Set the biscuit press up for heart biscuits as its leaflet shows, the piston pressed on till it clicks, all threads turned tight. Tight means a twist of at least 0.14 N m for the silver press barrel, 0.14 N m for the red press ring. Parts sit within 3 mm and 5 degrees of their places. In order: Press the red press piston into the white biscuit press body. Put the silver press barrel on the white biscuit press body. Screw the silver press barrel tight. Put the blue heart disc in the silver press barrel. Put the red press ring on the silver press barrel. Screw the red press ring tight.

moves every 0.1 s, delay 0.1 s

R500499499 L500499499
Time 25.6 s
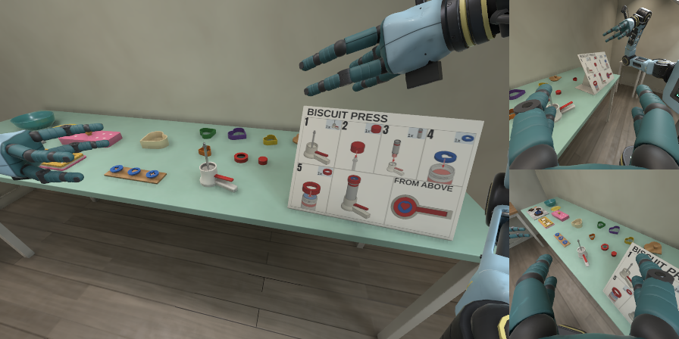C535 R534515338446550567581509558112t519434631i519566631m481566631r481434631e604552300 L423545330596507527527496404112t519566631i519434631m481434631r481566631e393576251 E477535

R500498499 L500498499
R500495499e500496501 L500495499e500495501
R500491498e500492500 L500491498e500491501
R500486498e501486499 L500485498e500485500
R500480498e500480500 L500480498e501480500
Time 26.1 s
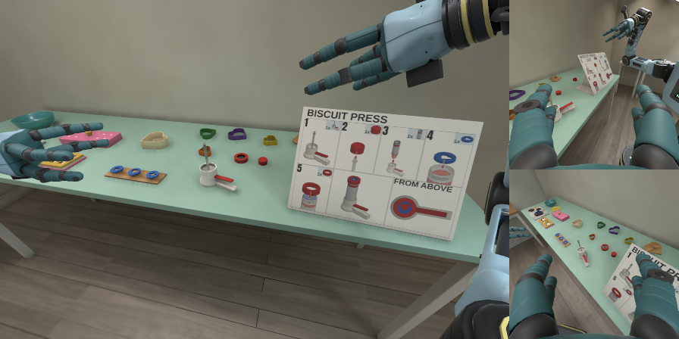C535 R534515338446550567581509558112t519434631i519566631m481566631r481434631e604553301 L423544330596507527527496404112t519566631i519434631m481434631r481566631e393576251 E477535

R500474499e500475500 L500475499e501474501
R500469499e498471503 L500470499e501470501
R500465499e495468505 L500465499e500467502
R500466498e494469506 L500466498e500468502
R500467498e496470505 L500466498e500469502
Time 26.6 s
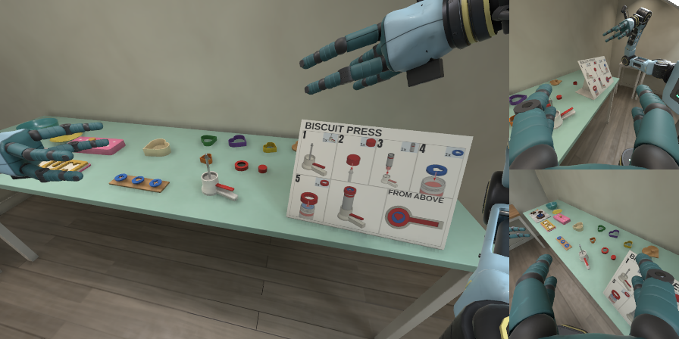C535 R534514338446550567581509558112t519434631i519566631m481566631r481434631e603553301 L423544330596507527527496404112t519566631i519434631m481434631r481566631e393576251 E477535

R500470499e498472502 L500470498e501471501
R500469499e499470501 L500469499e501470501
R500470499e500471500 L500471499e501470501
R500469498e500470500 L500470499e501469501
R500469498e500470500 L500469498e500469501
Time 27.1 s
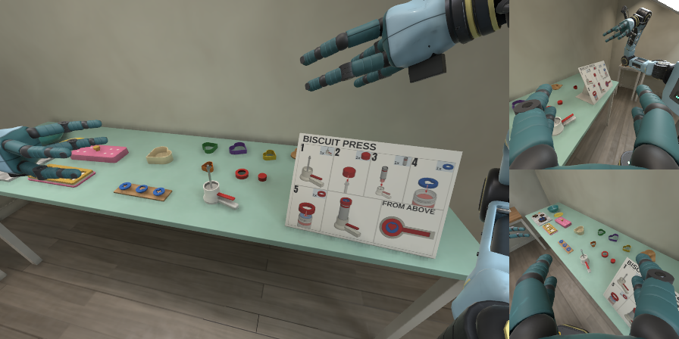C535 R534513338446550567581509558112t519434631i519566631m481566631r481434631e602553302 L423543330596507527527496404112t519566631i519434631m481434631r481566631e393576251 E477535

R500470498e499471501 L500470498e500470501
R500471499e499472501 L500471498e500471501
R500472499e499473501 L500472499e501471501
R500470499e500471500 L500470499e501470501
R500470498e500471500 L500470499e501470501
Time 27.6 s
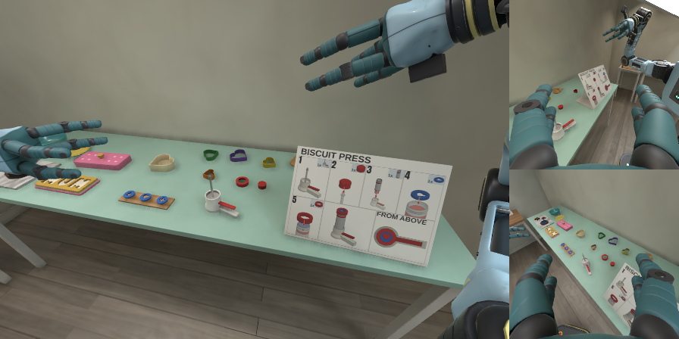C535 R534513338446550567581509558112t519434631i519566631m481566631r481434631e602552302 L423543330596507527527496404112t519566631i519434631m481434631r481566631e393575251 E477535

R500471498e500471500 L500471498e500471501
R500472498e499473501 L500472498e500472501
R500474499e500474500 L500474498e500473500
R499472499e500473500 L500472499e501472501
R500473499e500473500 L501473499e501472501
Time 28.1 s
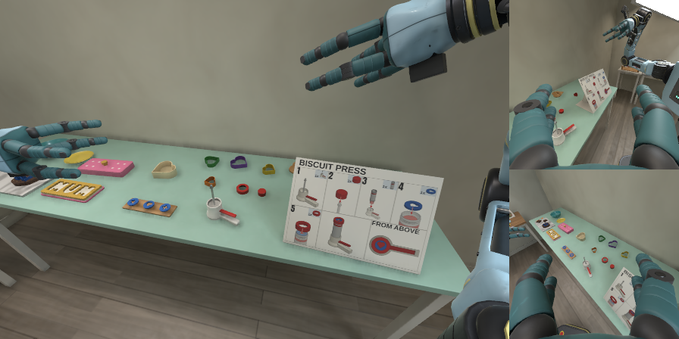C535 R534513338446550567581509558112t519434631i519566631m481566631r481434631e602552302 L423543330596507527527496404112t519566631i519434631m481434631r481566631e393575251 E477535

R500471498e500472500 L501471498e501471501
R500469498e499470501 L500469498e501469501
R500467498e499469501 L500467498e500468501
R500470498e499471501 L500470498e500470501
R500472498e500473500 L500472499e500472501
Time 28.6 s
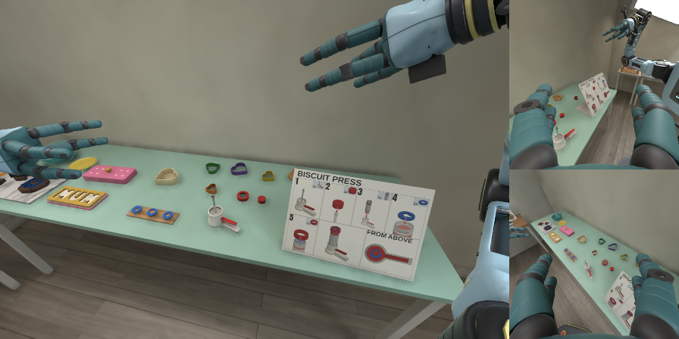C535 R534513338446550567581509558112t519434631i519566631m481566631r481434631e602553302 L423543329596507527527496404112t519566631i519434631m481434631r481566631e393576251 E477535

R500475499e500476500 L500476499e501475501
R500475499e500476500 L500475499e501474501
R500473499e499474501 L500473498e501473501
R500472498e500473500 L500472498e501472501
R500472498e501473499 L500473498e501472501
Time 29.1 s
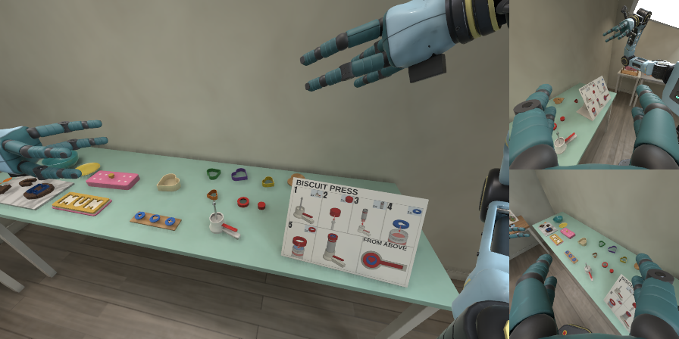C535 R534513338446550567581509558112t519434631i519566631m481566631r481434631e602552302 L423543329596507527527496404112t519566631i519434631m481434631r481566631e393575251 E477535

R500475498e504474496 L500475498e501473500
R500480498e505477494 L500479498e500476499
R500485498e504483496 L500485498e500482500
R500491498e502490498 L500491498
hold
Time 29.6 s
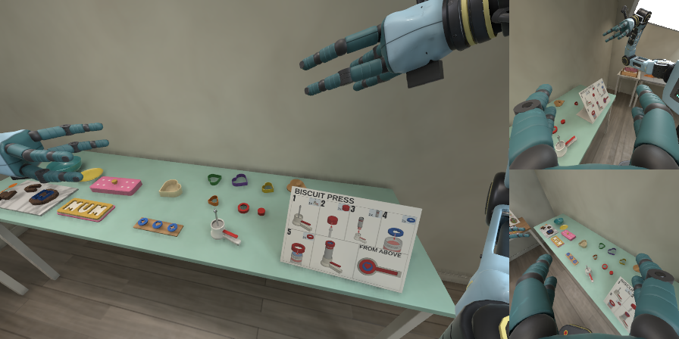C535 R534515338446550568581509558112t519434631i519566631m481566631r481434631e604553300 L423544329596507527527496404112t519566631i519434631m481434631r481566631e393576250 E477535

hold
hold
hold
E501500
E514506
E541517
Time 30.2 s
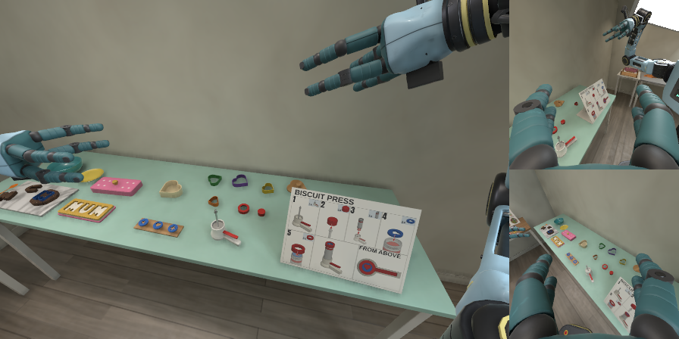C536 R535515337446550568581509558112t519434631i519566631m481566631r481434631e605552299 L424544330596507526526496404112t519566631i519434631m481434631r481566631e393576251 E477536

E570529
E586535
E579532
E552521
hold
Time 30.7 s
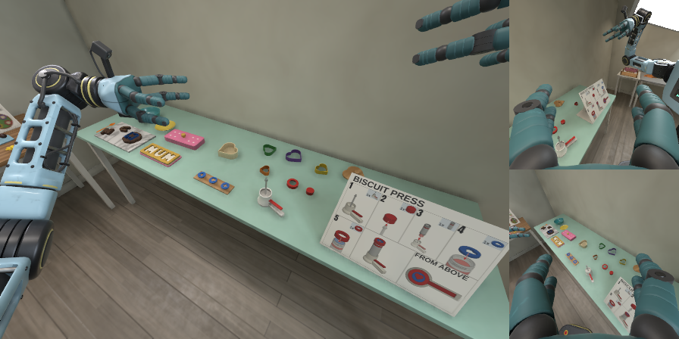C544 R570512321472550582596509527112t519434631i519566631m481566631r481434631e623549262 L462542351599507492493496400112t519566631i519434631m481434631r481566631e407573287 E497544

hold
hold
hold
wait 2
B501499500
B504496499
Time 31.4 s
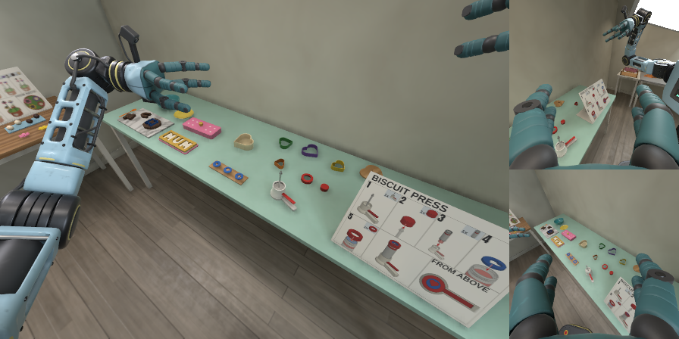C545 R575511317477550583597509522112t519434631i519566631m481566631r481434631e624549255 L469541353599507487487496401112t519566631i519434631m481434631r481566631e411572292 E500545

B510490497
B517483494
L504500502 B524476492
B530470490
B536465489
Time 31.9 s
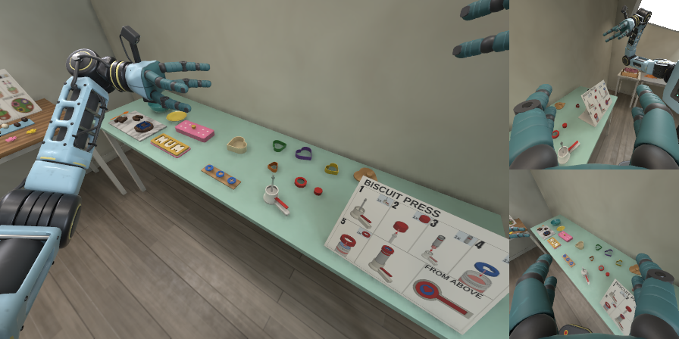C545 R575511318477550584597509522112t519434631i519566631m481566631r481434631e624549255 L469541354599507487487496401112t519566631i519434631m481434631r481566631e410572292 E500545

B540460487
B544456486
B547453484
B549450484
B550449484
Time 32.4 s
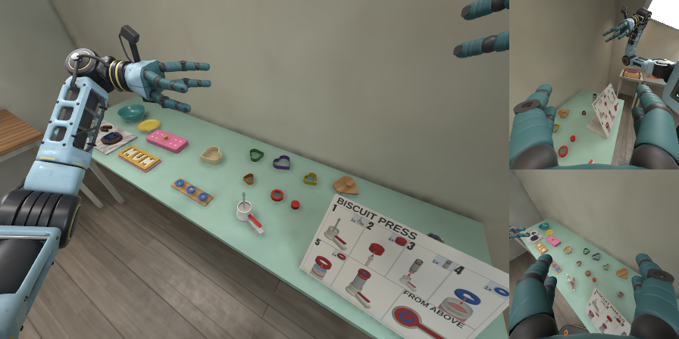C545 R575511317477550583597509522112t519434631i519566631m481566631r481434631e622549254 L469541354599507487487496401112t519566631i519434631m481434631r481566631e408572290 E500545

B551449484
B550450483
B548452484
B545455485
B541459487
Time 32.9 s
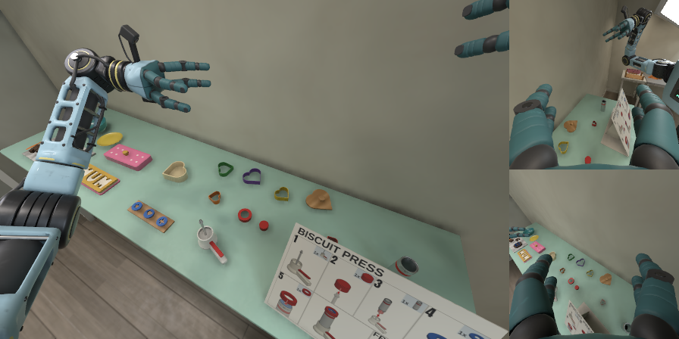C545 R575512317477550583597509522112t519434631i519566631m481566631r481434631e621549252 L469541353599507487487496401112t519566631i519434631m481434631r481566631e407572289 E500545

B537463488
B532468490
B526474491
B519481494
B512488496
